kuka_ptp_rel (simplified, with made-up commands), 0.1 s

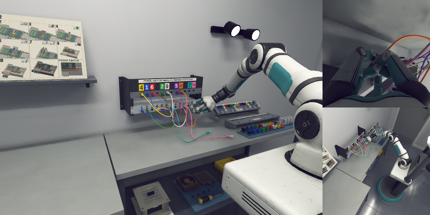R joints 26 58 67 61 64 -149, 781 -134 976, 46 65 -61, -18 74 65, 12, tips 0 1 134, -15 4 114, 10 15 140, -7 23 144, 22 7 90. Torso joints 703. Base. Camera -106 509 1308, 88 -40 -27, -41 -91 2

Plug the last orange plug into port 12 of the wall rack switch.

PTP_REL {A1 0.01, A2 -0.09, A3 0.07, A4 -0.01, A5 0.02, A6 0.01}
GRIP(9.3)
